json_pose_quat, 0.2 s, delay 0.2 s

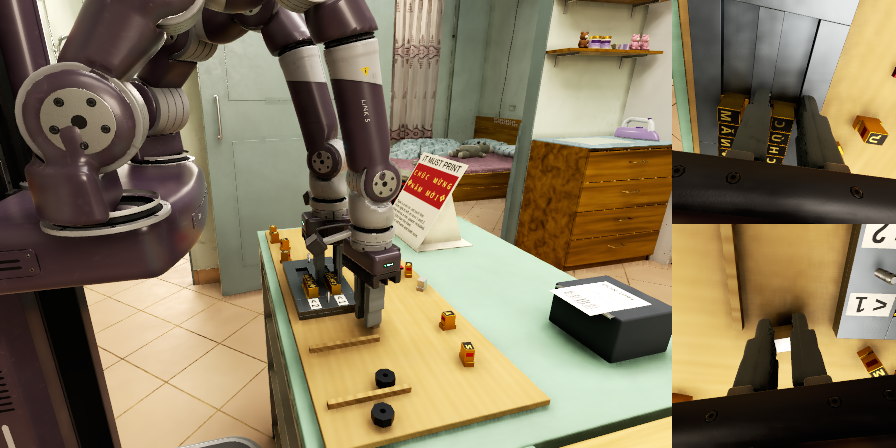R 395 -153 36, -1 0 -100, -22 98 0, 17. L 365 -9 44, -1 1 -100, 100 1 -1, 26. Base. Camera 204 -662 375, 25 91 -32, 97 -26 0
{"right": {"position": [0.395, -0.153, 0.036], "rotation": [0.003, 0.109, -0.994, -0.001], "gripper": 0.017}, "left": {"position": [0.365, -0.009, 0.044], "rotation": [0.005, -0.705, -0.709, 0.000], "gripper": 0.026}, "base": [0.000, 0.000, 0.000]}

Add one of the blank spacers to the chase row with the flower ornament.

{"right": {"position": [0.393, -0.148, 0.066], "rotation": [0.004, 0.083, -0.996, 0.003], "gripper": 0.000}, "left": {"position": [0.363, -0.003, 0.071], "gripper": 0.032}}
